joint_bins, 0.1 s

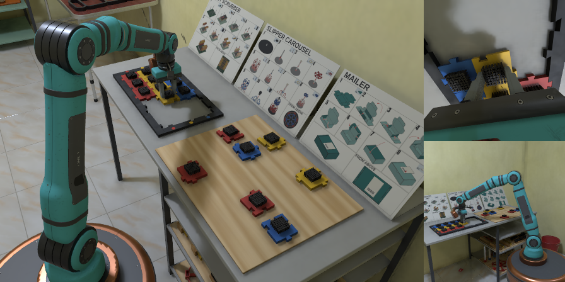R joints -28 14 103 0 63 -51, 679 324 35, 0 0 -100, -98 18 0, 41. Camera -84 -807 893, 52 58 -63, 76 -66 2

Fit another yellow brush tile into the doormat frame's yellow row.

128 128 128 128 129 128 73
